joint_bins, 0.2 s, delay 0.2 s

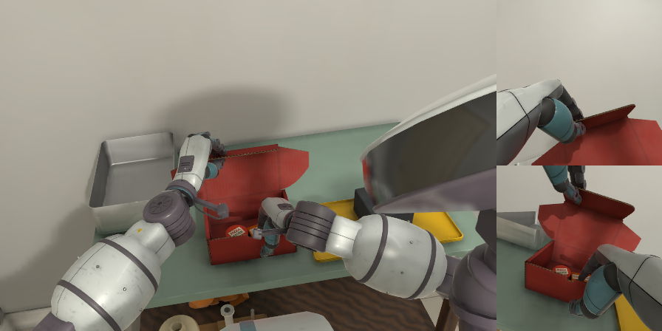R joints 66 20 -60 110 5 -79 74, 708 118 70, 21 28 -94, 98 -6 20, 28, tips 22 25 154, 22 92 155, 8 54 92. L joints 59 54 -41 113 -17 -23 91, 819 196 256, 72 -44 -53, -60 -1 -80, 0, tips 21 -47 153, 28 -64 155, 7 -67 153. Torso joints 445. Base. Camera -79 212 883, 80 -7 -60, -14 -99 -7

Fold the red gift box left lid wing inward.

128 128 128 128 128 128 128 58 128 128 128 128 128 128 128 128 128 128 128 128 128 128 128 128 0 127 135 130 128 122 130 128 125 129 128 128 128 128
